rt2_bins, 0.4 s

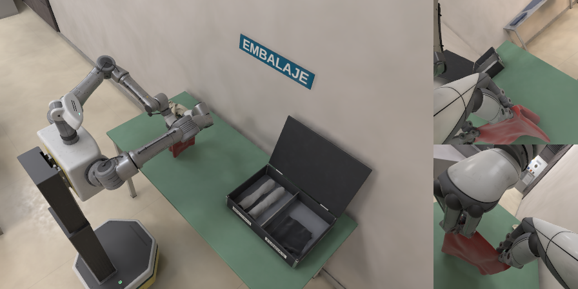R 715 0 206, 3 -1 -100, 1 100 0, 0, tips 17 42 135, 29 52 135, 8 56 136, -11 51 131. L 598 1 206, 7 1 -100, 0 100 1, 0, tips 17 -40 135, 26 -53 135, 10 -56 137, -11 -51 132. Base. Camera -152 -1105 1603, 47 47 -75, 72 -69 2

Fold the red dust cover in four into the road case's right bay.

0 131 108 153 128 128 128 255 128 128 128 128 128 128 128 128 128 128 128 128 132 108 153 128 128 128 255 128 128 128 128 128 128 128 128 128 128 128 128 128 128 128
